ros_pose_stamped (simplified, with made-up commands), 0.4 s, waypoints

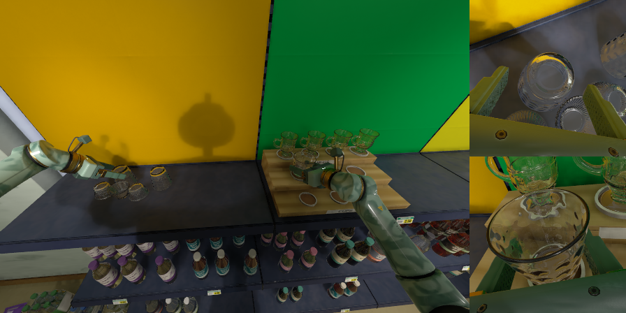R 555 -294 99, 89 30 -35, 32 -95 0, 67. L 593 440 76, 51 -39 -76, -61 -80 0, 88. Base. Camera 100 -6 499, 80 -5 -60, -6 -100 0
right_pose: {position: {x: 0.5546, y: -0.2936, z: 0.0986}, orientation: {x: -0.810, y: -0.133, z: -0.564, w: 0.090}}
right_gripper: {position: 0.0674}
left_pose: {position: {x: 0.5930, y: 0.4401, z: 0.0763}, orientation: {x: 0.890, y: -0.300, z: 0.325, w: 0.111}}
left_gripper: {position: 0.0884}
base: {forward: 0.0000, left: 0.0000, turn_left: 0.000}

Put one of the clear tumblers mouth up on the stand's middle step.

right_pose: {position: {x: 0.5543, y: -0.2934, z: 0.0905}, orientation: {x: -0.810, y: -0.133, z: -0.564, w: 0.090}}
right_gripper: {position: 0.0574}
left_pose: {position: {x: 0.6097, y: 0.4274, z: 0.0524}, orientation: {x: 0.890, y: -0.299, z: 0.326, w: 0.110}}
base: {forward: -0.0001, left: 0.0002, turn_left: 0.000}
